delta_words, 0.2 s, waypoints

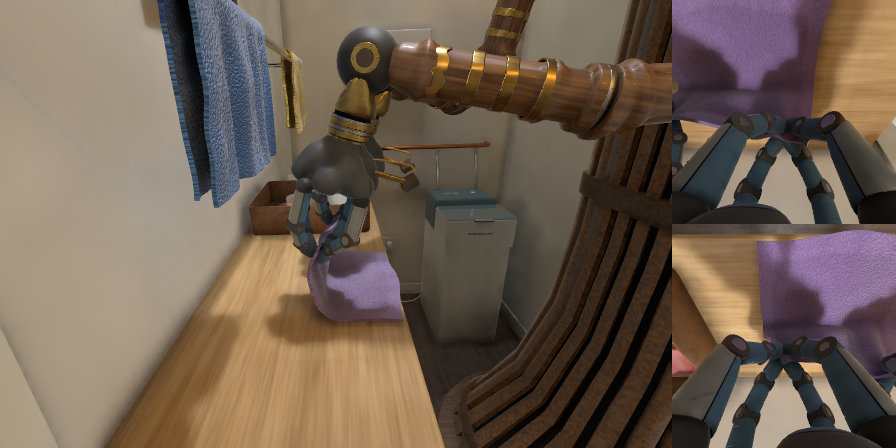R -14 240 649, -32 95 0, -68 -22 -70, 9, tips 0 -16 176, 14 -2 176, -1 13 175, -15 0 176. L -40 234 493, -29 96 2, 67 22 -71, 7, tips 0 16 177, 14 3 176, -1 -11 174, -11 -1 174. Base. Camera 1202, -1 36 93, 100 3 0

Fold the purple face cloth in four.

R right 13 down 3 away 1 tipleft 2 close 9t500506497i488502493m501491495r511500494 L right 33 down 9 near 7 tipnear 1 tipleft 4 close 7t500492495i487497492m501510495r508501496 B500500500
